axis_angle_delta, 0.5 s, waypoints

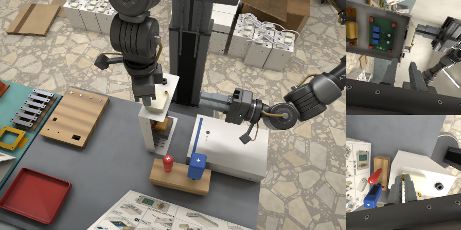R 535 -20 301, 0 0 -100, -93 -37 0, 7. L 472 129 260, -6 -100 0, 0 0 100, 26. Base. Camera 849 121 794, -50 -11 -86, -22 98 0

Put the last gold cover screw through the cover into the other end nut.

right position: 0.0 0.0 -0.7; rotation: -0.20 -0.96 -0.20 0.1; gripper: 0.0
left position: 0.0 0.0 0.0; rotation: 0.97 0.21 -0.11 0.1
